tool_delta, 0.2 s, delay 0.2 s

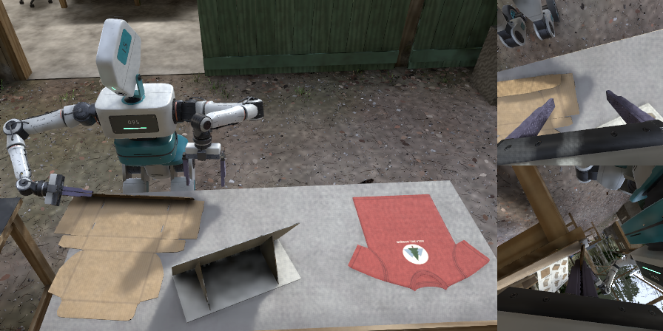R -701 1198 1182, 98 20 1, 11 -57 81, 2. L -196 1100 1140, -1 98 -21, 100 0 -6, 128. Base. Camera 2045, -1 66 75, 100 2 0

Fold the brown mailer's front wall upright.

R500489501498503530501 L500500500 B500500500
